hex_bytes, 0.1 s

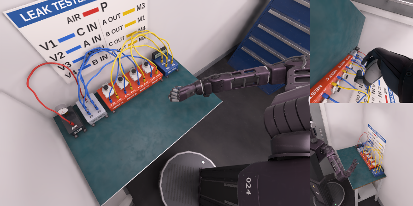R 98 576 351, -72 46 53, -59 0 -81, 10, tips 14 24 90, 14 56 92, 5 37 62, -9 34 56, -18 33 50. Base. Camera 1525, 3 89 45, 100 -4 0

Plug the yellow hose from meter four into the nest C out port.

7FF8177A77F57FC7FDE04800800800800800800800800800800800800800800800800800800
